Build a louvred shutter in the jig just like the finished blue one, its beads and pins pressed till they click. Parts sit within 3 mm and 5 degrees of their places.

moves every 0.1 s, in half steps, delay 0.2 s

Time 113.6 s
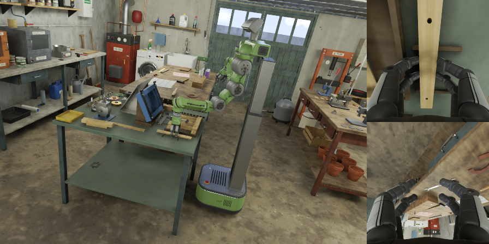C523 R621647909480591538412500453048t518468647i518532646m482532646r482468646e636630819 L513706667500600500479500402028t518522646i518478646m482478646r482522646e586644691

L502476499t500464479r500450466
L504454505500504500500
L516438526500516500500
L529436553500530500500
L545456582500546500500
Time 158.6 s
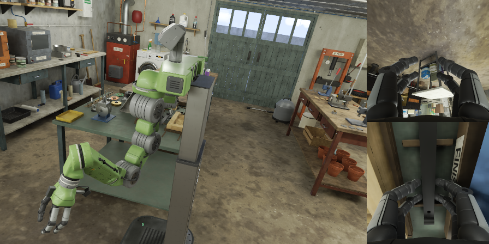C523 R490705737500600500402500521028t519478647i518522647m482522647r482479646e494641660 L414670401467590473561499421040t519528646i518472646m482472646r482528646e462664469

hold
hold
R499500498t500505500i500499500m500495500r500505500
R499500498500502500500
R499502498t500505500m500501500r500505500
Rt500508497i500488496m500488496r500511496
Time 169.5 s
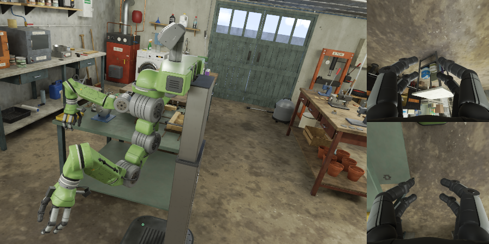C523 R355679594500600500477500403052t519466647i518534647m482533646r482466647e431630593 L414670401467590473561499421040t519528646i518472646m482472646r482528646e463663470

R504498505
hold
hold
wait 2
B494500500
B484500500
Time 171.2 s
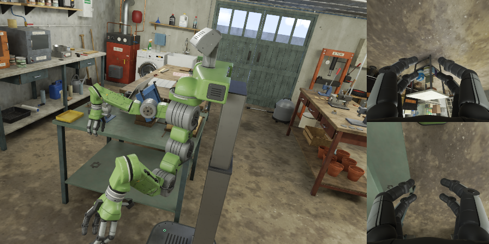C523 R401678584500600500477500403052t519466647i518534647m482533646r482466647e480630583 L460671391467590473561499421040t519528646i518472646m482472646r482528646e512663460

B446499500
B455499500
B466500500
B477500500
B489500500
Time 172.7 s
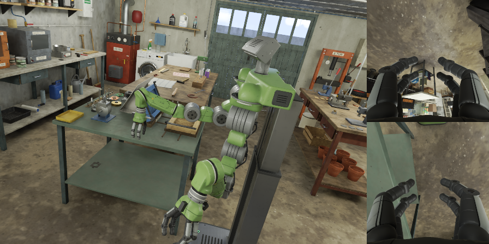C523 R458677593499600499478499403052t519466647i518534647m482533646r482466647e532630592 L518669400466590473562500421040t519528646i518472646m482472646r482528646e564663469

B501489500
B501482500
B500475500
B500469500
B500464500
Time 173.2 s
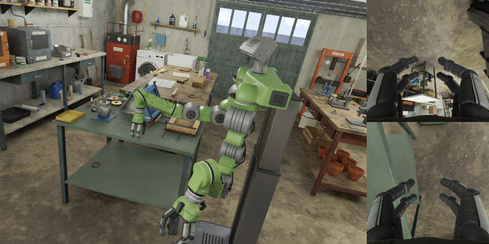C523 R456678597500600500478500403052t519466647i518534647m482533646r482466647e533630599 L517671404467591473562500421040t519528646i518472646m482472646r482528646e565663476

B501459500
B501454500
B501450500
B501446500
B501441499
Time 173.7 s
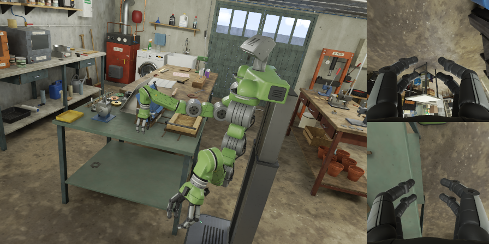C523 R460679618500600500478500403052t519466647i518534647m482533646r482466647e537630620 L521671425467591473562499421040t519528646i518472646m482472646r482528646e570663497

B501437499
B501434500
B501432500
B501429500
B501426500
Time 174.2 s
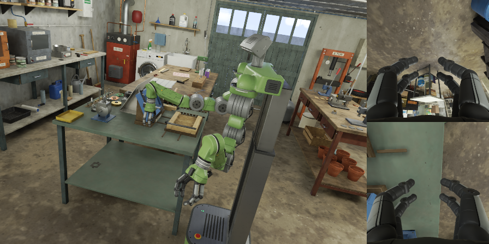C523 R467679650500600500477500403052t519466647i518534647m482533646r482466647e543630652 L527670457467590473562499421040t519528646i518472646m482472646r482528646e576663529

B502425500
B502424500
B501423500
B501422500
B501423499
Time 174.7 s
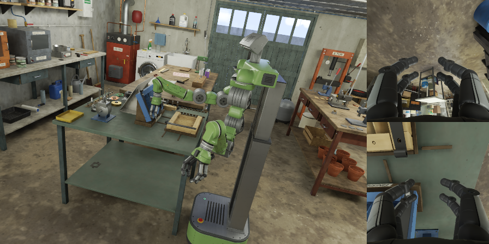C523 R474679688500600500477500403052t519466647i518534647m482533646r482466647e551630691 L534670495467590473562499421040t519528646i518472646m482472646r482528646e583663568

B502423499
B501424500
B501426500
B501428500
B502430500
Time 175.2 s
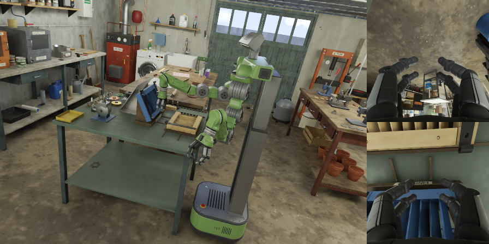C523 R481678723500600500477500403052t519466647i518534647m482533646r482466647e557630723 L541670530467590473562499421040t519528646i518472646m482472646r482528646e589663599

B502433500
B501436500
B501439500
B501444500
B501448500
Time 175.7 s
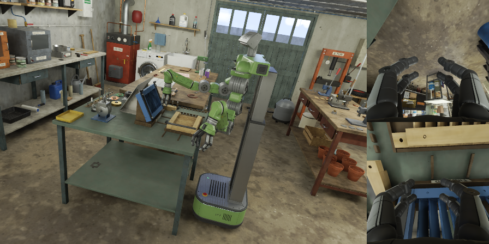C523 R488679762500600500477500403052t519466647i518534647m482533646r482466647e565630764 L548670569467590473562499421040t519528646i518472646m482472646r482528646e597663641

B500452500
B501457500
B501463500
B501468500
B500473500
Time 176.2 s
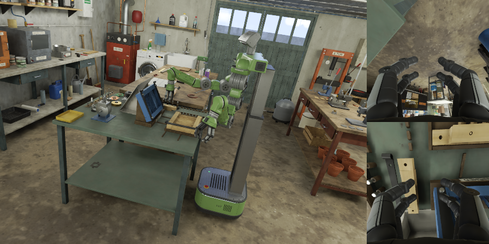C523 R493679785500600500477500403052t519466647i518534647m482533646r482466647e569630784 L553670592467590473562499421040t519528646i518472646m482472646r482528646e601663661

B500479500
B500485500
B500491500
hold
hold
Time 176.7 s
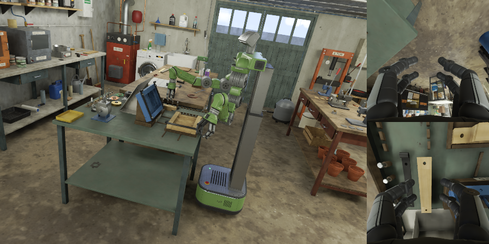C523 R496679798500600500477500403052t519466647i518534647m482533646r482466647e572630797 L556670605467590473561499421040t519528646i518472646m482472646r482528646e604663674

R499498498
R488496504
R474498513
R459506520500502500500
R454516519
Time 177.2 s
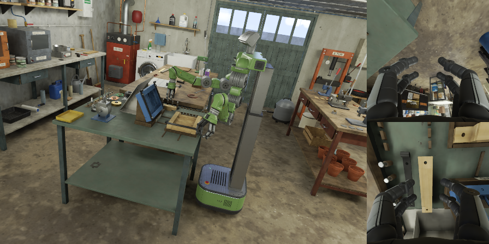C523 R493678799500600500477500403052t519466647i518534647m482533646r482466647e569628798 L556671605467590473562499421040t519528646i518472646m482472646r482528646e604663674

R469522512
R489524506
R501516502
hold
R504500502
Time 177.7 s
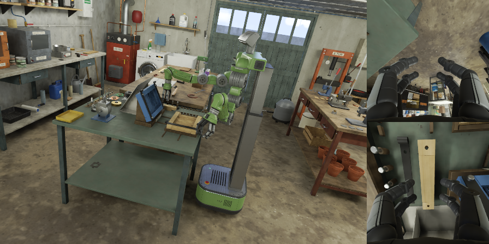C523 R486684802501600500476500403052t519466647i518534647m482533646r482466647e563625799 L555671605467590473561499421040t519528646i518472646m482472646r482528646e604663674

hold
hold
hold
hold
hold
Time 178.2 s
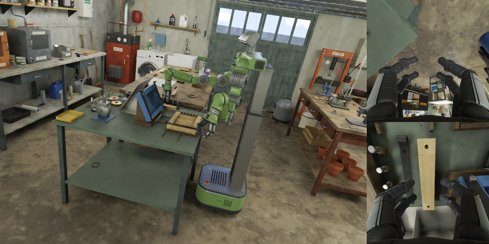C523 R486684802500600500477500403052t519466647i518534647m482533646r482466647e563625799 L555671605467590473562499421040t519528646i518472646m482472646r482528646e604663674

hold
hold
R506498501
hold
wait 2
R502512503
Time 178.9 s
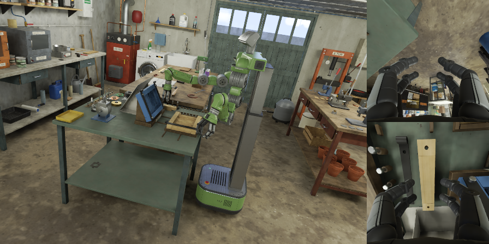C523 R486684802500600500477500403052t519466647i518534647m482533646r482466647e563626799 L556671605467590473561499421040t519528646i518472646m482472646r482528646e604663674

R504528502
R504542502
R504546502
R505548503
R504544502
R504534502
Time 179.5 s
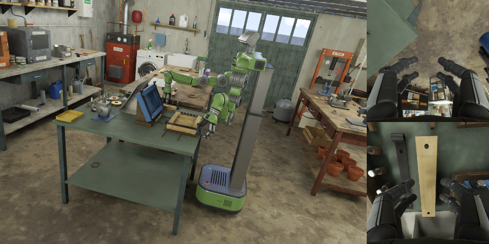C523 R486693802501600500477500403052t519466647i518534647m482533646r482466647e563630799 L555671605467590473561499421040t519528646i518472646m482472646r482528646e604663674

R504524502
R503512500
hold
hold
hold
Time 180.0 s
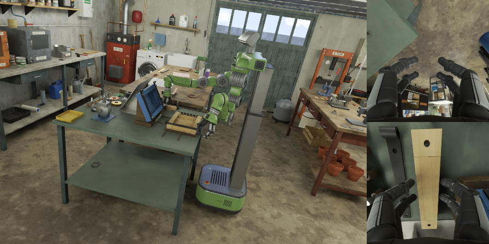C523 R486700802500600500477500403052t519466647i518534647m482533646r482466647e563631799 L556671605467590473561499421040t519528646i518472646m482472646r482528646e604663674

R504500502t500505500i500495500m500495500r500505500
hold
Rt500505500i500495500m500495500r500505500
Rt500505500i500495500m500495500r500505500
Rt500505500i500494500m500500501r500505500
Rt500507498i500489497m500490497r500511497
Rt500523492i500467487m500467487r500532487
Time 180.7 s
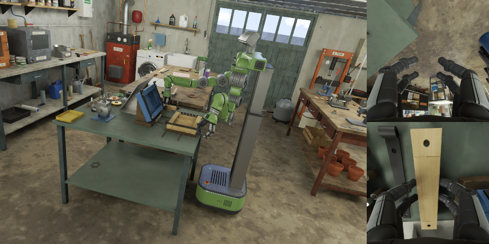C523 R487700802500600500477500403041t519472647i518529647m482530647r482472647e564632799 L556671605467590473561499421040t519528646i518472646m482472646r482528646e604663674

R503496500t500535482i500451471m500451472r500548472
R503476500t500539479i500447466m500448467r500552467
R506452498i500448467m500448468r500551468
R528434483t499537480
R557432465
R585452446
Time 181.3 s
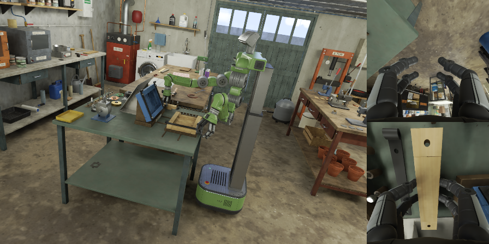C523 R487695801500600500476500403037t519475646i518527646m482527646r482474646e566632799 L555671605467590473562499421040t519528646i518472646m482472646r482528646e604663674

R602474432500498500500
R610488426
R607490426e584522471 Le500502500
R607490426499498496500
R608490427
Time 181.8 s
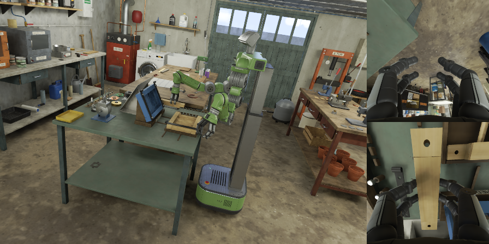C523 R510685786498600500477500403037t518475646i518527646m482527646r482474646e588643791 L556671605467590473562499421040t519528646i518472646m482472646r482528646e604663674

R610492426
R607492428
R594506435500498497500
R577522449
R546536471
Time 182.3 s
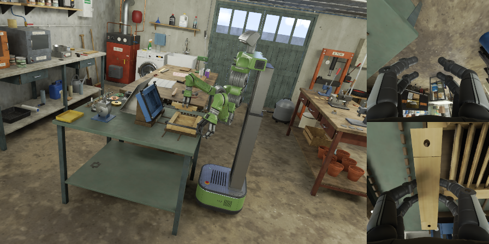C523 R537683767499600500478500402037t518475646i518527646m482527646r482475646e609647788 L556671605467590473561499421040t519528646i518472646m482472646r482528646e604663674

R518540491
R503528498
hold
hold
hold
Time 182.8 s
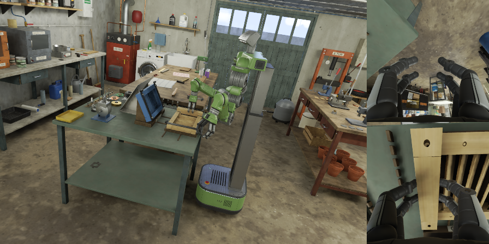C523 R545691762500600500479500402037t518475646i518527646m482527646r482475646e613653787 L555671605467590473561499421040t519528646i518472646m482472646r482528646e603663674

hold
R502498503
hold
hold
hold
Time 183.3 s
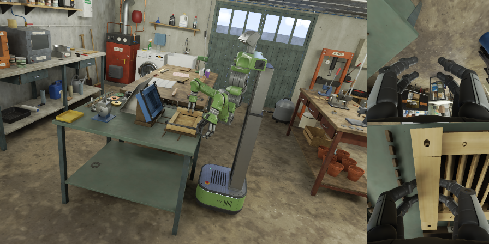C523 R545691762500600500479500402037t518475646i518527646m482527646r482475646e614653788 L556671605467590473561499421040t519528646i518472646m482472646r482528646e604663674

hold
R503500500
R503504500498500501500
R504508502
R504510502
R503510500e504502502
R502510499e503500500
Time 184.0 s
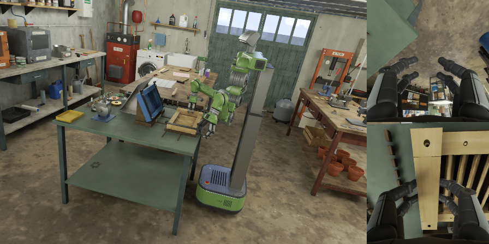C523 R545693762500600500479500402037t518475646i518527646m482527646r482475646e614654788 L555671605467590473561499421040t519528646i518472646m482472646r482528646e604663674

R503510500e501502502
R501510502498500501500e501504502
R501508502
R503510500
R502510499
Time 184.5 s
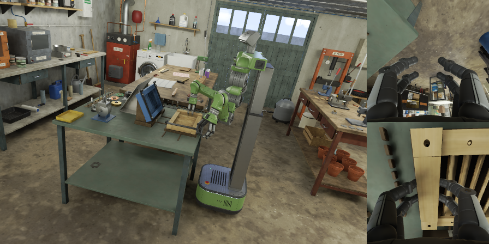C523 R545696762500600499479499402037t518475646i518527646m482527646r482475646e615655788 L556671605467590473561499421040t519528646i518472646m482472646r482528646e604663674

R502508499
R503504500500500500500
hold
hold
Rt500525490i499462483m499462483r499536484
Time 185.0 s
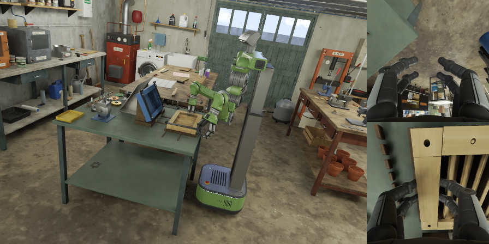C523 R545698761500600499479499402038t518474646i518528646m482528646r482474646e615656788 L556671605467590473561499421040t519528646i518472646m482472646r482528646e604663674

R501498502t500506498i500490498m500490498r500510498
Rt500499500i500501500m500500501r500500501
Rt500499500i500501500m500501500r500499500
Rt500499500i500501500m500501500r500499500
R504498502t500499500i500501500m500502500r500499500
R503480500t500498500i500502500m500502500r500498500
R501462502t500498500i500502500m500502500
R501452502i500502500
R504454502t500499500r500498500e496462498 Le500502500
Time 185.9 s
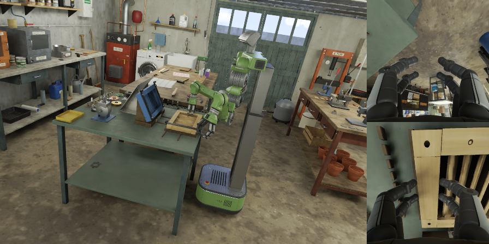C523 R545695761499600499479499402045t518470646i518531647m482531647r482471647e615655788 L555671605467590473561499421040t519528646i518472646m482472646r482528646e604663674

R503470500t500499501r500498500e499468498 Le499504498
R503488500t500498501r500498500e499486498
hold
hold
hold
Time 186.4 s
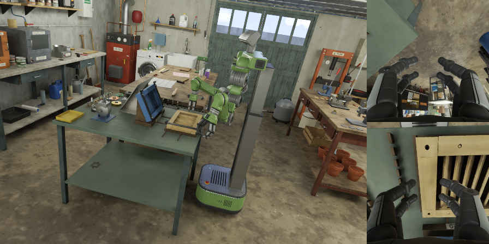C523 R545688761500600499479499402049t518468647i518532647m482532647r482468647e614648788 L556671605467590473562499421040t519528646i518472646m482472646r482528646e603664674

hold
R493498521500500503500t500506500i500494500m500494500r500506500
R482496542501500507500t500512500i500489500m500489500r500511500
R469496568503500513500t500512500i500488500m500488500r500512500
R460496588505500516500t500504499i500494499m500494499r500506499
R456496602505500516500t500517494i500476491m500476491r500524491
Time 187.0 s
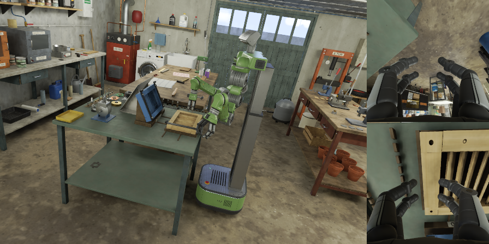C523 R542687767496600499479499402034t518476647i518526647m482525647r482475647e614650790 L556671605467590473561499421040t519528646i518472646m482472646r482528646e603664674

R452494607505500519500t500503500i500496500m500497500r500503500
R450494608506500521500t500510496i500486495m500486495r500514495
R450494608506500521500t500494503i500508504m500508504r500492504
R450494608506502521500r500493503
R450494608506502521500
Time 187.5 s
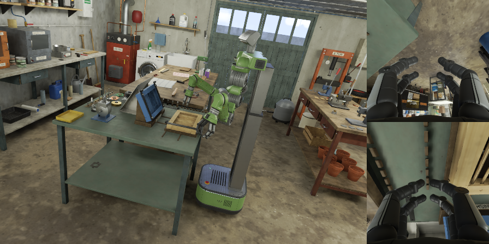C523 R529686793481598503479499402005t518488644i518509643m482509643r482491643e612653796 L556671605467590473561499421040t519528646i518472646m482472646r482528646e603664674

R450494608506500521500
R451496605506500521500
R455504597505500519500
R462514584504500518500
R478526553
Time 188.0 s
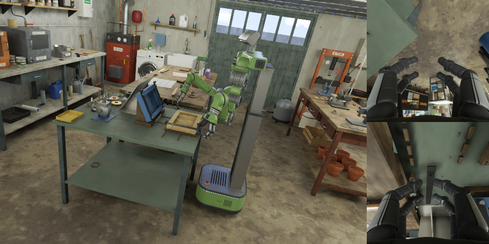C523 R515685820465593507479499402019t518482647i518517646m482517647r482482647e607655803 L556671605467590473561499421040t519528646i518472646m482472646r482528646e603664674

R493532521502502506500
R502522503
R503508498
hold
hold
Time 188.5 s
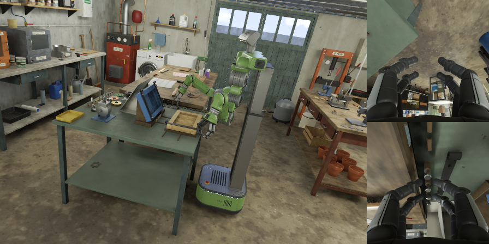C523 R510691829459591509479499402019t518482647i518518646m482517647r482482647e607658805 L556670605467590473561499421040t519528646i518472646m482472646r482528646e603664674

hold
hold
hold
R501508502
R502518503
R501520504
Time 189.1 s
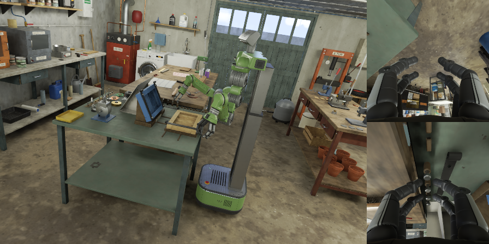C523 R510692829459591509479500402019t518482647i518518646m482517647r482482647e607658805 L556671605467590473561499421040t519528646i518472646m482472646r482528646e603664674

R501514502501498502500
R501508502
R503502500500500500500
hold
hold
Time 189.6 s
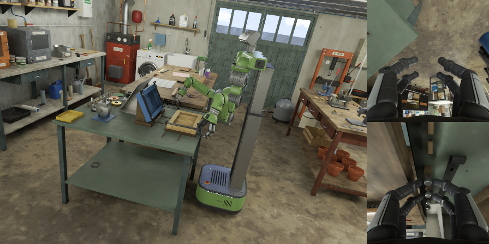C523 R510695830458591509479500402019t518482647i518518646m482517647r482482647e608659805 L556671605467590473561499421040t519528646i518472646m482472646r482528646e603664674

hold
hold
hold
R500500500
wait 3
Rt500506500i500495500m500495500r500505500
R503502500
Rt500506500i500495500m500495500r500505500
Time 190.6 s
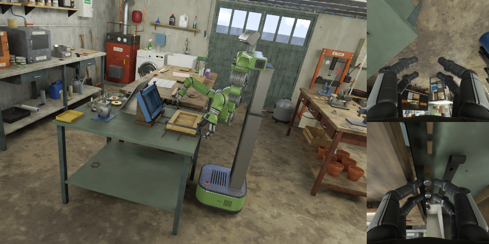C523 R510695829459591509479500402017t518483647i518517647m482517647r482483647e608659805 L556671605467590473561499421040t519528646i518472646m482472646r482528646e603664674

Rt500501500i500500499m500495500r500505500
Rt500500499i500500499m500495500r500505500
Rm500495500r500505500
Rm500495500r500506500
Rm500497500r500503500
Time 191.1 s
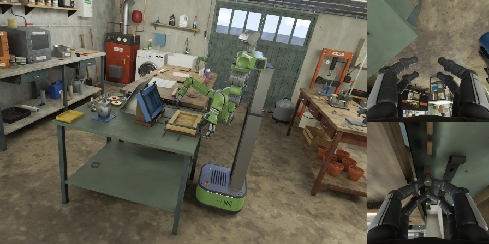C523 R510696829459591509479500402014t518486647i518516646m482509647r482491647e608659804 L556671605467590473561499421040t519528646i518472646m482472646r482528646e603664674

Rt500512495i500484494m500485492r500516492
R502498503t500519491i500474487m500475484r500525484
R501494502m500476485
R501488502t500517492i500476488r500523486
R503470500t500521489i500472484m500472482r500528482
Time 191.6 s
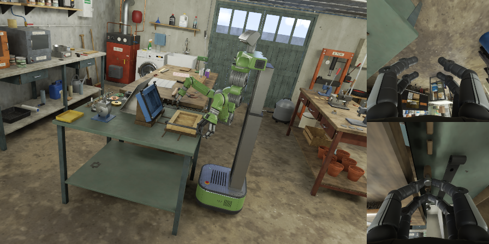C523 R510696829459591509479500402008t518489646i518513645m482505645r482495646e608659804 L555671605467590473561499421040t519528646i518472646m482472646r482528646e603664674

R504450499t500524487i500468481m500468478r500532478
R504428492500498500500t500526484i500464477m500464473r500536473
R505414478t501524484i500466475m500459467r500541467
R498434440500490500500t501527481i500462471m500456462r500544462
R492466407500484500500t501495503i500506504m500501501r500500501
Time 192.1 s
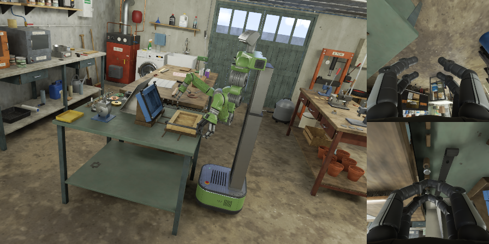C523 R510684828458590509480500402000t518496643i518505642m482504645r482495645e606656805 L555671605467590473561499421040t519528646i518472646m482472646r482528646e603664674

R493490427t500497504i500503505m500500502r500501502
R496496470499496498500t500498503i500502503r500501501
R502500499t500503501i500498501
Rt500506497i500491496m500489495r500512495
R504498502t500510495i500486493m500483491r500517491
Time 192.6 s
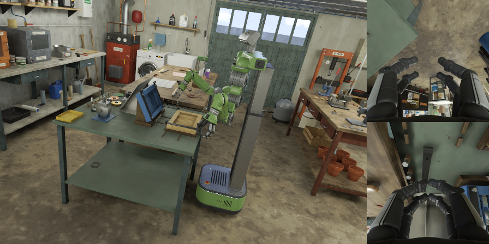C523 R509678814458591506487500401000t518493647i518508647m482507648r482493648e604654801 L555671605467590473561499421040t519528646i518472646m482472646r482528646e603664674

Rt500502497i500494496m500492495r500508495
Rt500493500i500505500m500505499r500495499
Rt500487501i500512501m500513500r500487500
hold
hold
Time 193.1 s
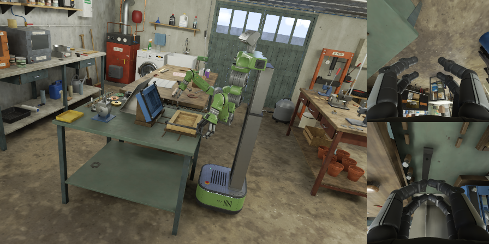C523 R509678814458591506487500401006t518488646i518510646m482510646r482490646e604654801 L556671605467590473562499421040t519528646i518472646m482472646r482528646e603664674

hold
Rm500501500r500499500
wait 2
R503504513500502500500
R505512529500504500500
R508520552500508500500
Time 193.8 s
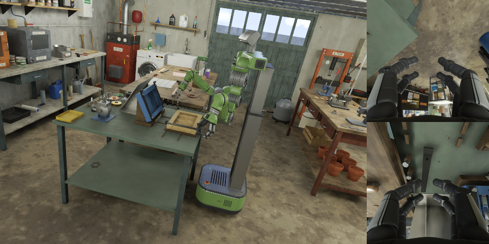C523 R509678815458591506487500401021t518482647i518518647m482518647r482482647e604654801 L556671605467590473561499421040t519528646i518472646m482472646r482528646e603664674

R511528565501510502500
R510538561501510502500
R509544547500508500500
R506542526
R505532509
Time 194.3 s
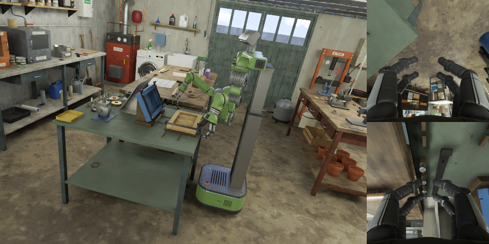C523 R510686828459591509479500402021t518482647i518518646m482518647r482482647e606657805 L556670605467590473561499421040t519528646i518472646m482472646r482528646e603664674

R503516500
hold
hold
hold
R501500502
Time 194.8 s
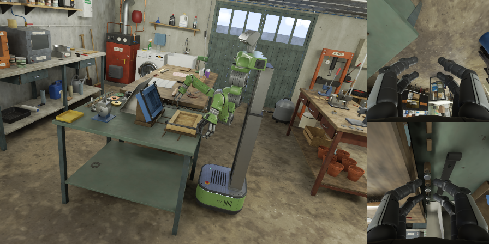C523 R511691829459591509479500402021t518482647i518518646m482518647r482482647e607658805 L556671605467590473561499421040t519528646i518472646m482472646r482528646e603664674

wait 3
R504508502
R504518502
R503520500
R501516502
R501508502
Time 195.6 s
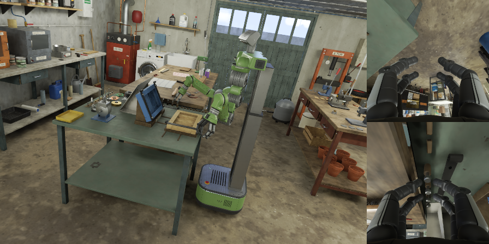C523 R511694829459591509479500402021t518482647i518518646m482518647r482482647e608659804 L556671605467590473561499421040t519528646i518472646m482472646r482528646e603664674

hold
hold
R503500500t500503500i500497500m500497500r500503500
R501502502t500505500i500495500m500495500r500506500
Rt500505500m500495500
Rt500505500i500495500m500495500r500506500
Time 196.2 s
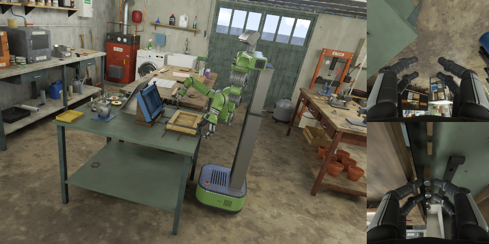C523 R511695829459591509479500402016t518484647i518516647m482516647r482484647e608660804 L556671605467590473561499421040t519528646i518472646m482472646r482528646e603664674

Rt500500499i500500499m500495500r500506500
R503500500m500495500r500506500
Rm500495500r500506500
Rm500495500r500505500
Rt500506498i500491497m500491496r500510495
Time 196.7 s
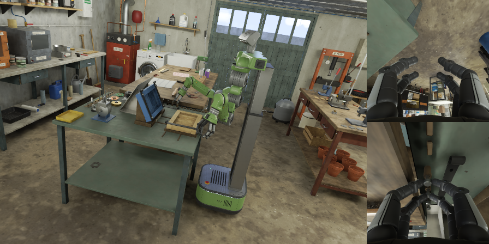C523 R511695829459591509479500402015t518485646i518515646m482509647r482493647e608660804 L556671605467590473561499421040t519528646i518472646m482472646r482528646e603664674

Rt500521490i500471485m500472482r500529481
R503494500t500532480i500456469m500458464r500542463
R503488500t500535477i500454464m500455459r500545458
R501472502i500454464
R501454502m500456461
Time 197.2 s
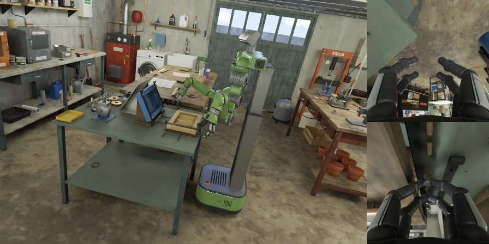C523 R511694829459591509479500402009t518488645i518513645m482505645r482496645e608659804 L556671605467590473561499421040t519528646i518472646m482472646r482528646e603664674

R501428494r500544460
R501416479500498500500
R497434441500490500500
R493466401500484500500
R490486381500480500500
